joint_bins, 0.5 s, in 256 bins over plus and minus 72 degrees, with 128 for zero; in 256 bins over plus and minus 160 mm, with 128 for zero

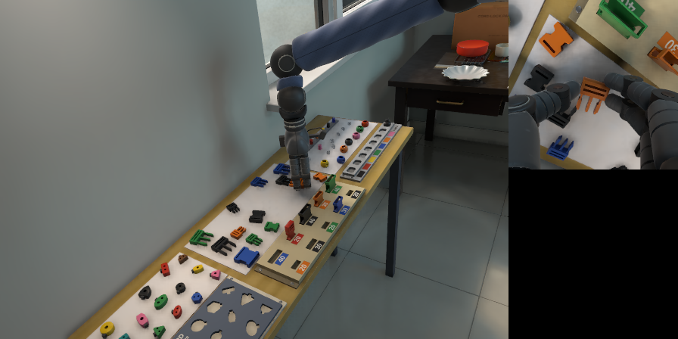R joints 66 49 -86 79 -74 -12 -1, 789 -435 42, -2 0 -100, -49 87 1, 31, tips 0 -28 176, 15 23 177, -15 27 178. Torso joints 867. Base. Camera 304 387 691, 53 -66 -53, -83 -54 -16

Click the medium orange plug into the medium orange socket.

135 117 115 118 133 132 53 27 128 128 128 128 128 128 128 128 128 128 128 128 128
